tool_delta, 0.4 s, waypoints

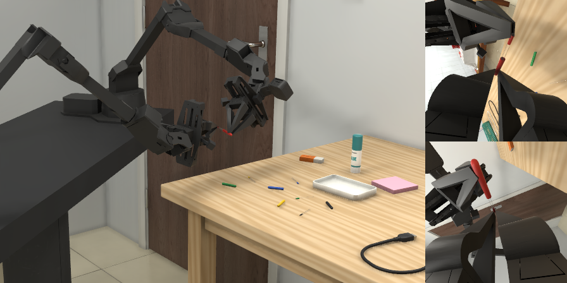R 4 419 1627, 52 4 85, -13 99 3, 2. L 52 417 1592, -34 57 -75, 49 79 37, 5. Camera 548, 0 27 96, 100 -1 0

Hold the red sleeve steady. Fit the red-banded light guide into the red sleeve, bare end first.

R517499493500502499498 L498500500500499502496
